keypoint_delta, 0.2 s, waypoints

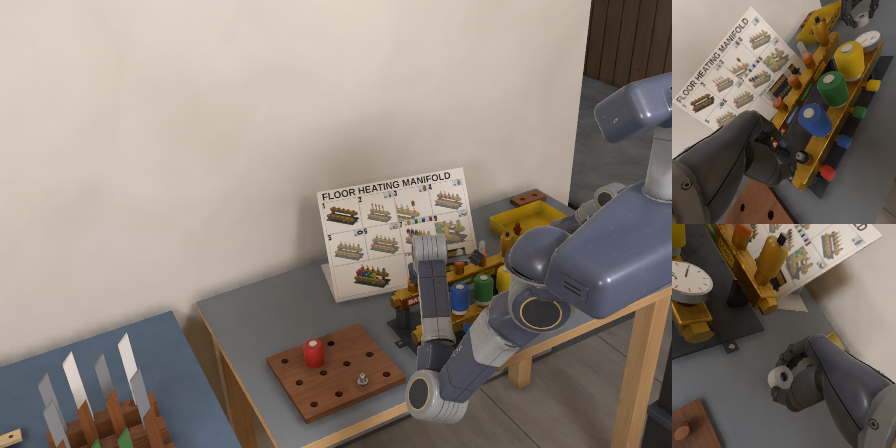R 531 1090 1601, 0 100 0, -84 0 54, 26, tips 15 25 124, 24 66 125, 6 67 125, -10 41 59, -21 40 53. L 161 1004 1335, 0 100 0, -5 0 -100, 13, tips 15 -27 124, 15 -67 126, 7 -44 73, -10 -40 66, -22 -40 58. Base. Camera 1129, -3 51 86, 100 7 0

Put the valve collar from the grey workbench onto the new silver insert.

R460420469488500510512500494t503525492i497487496m500488495r500501498l500502498 L430490480500500504500500496t500500500m499500501r500500500l500501502 B500500500
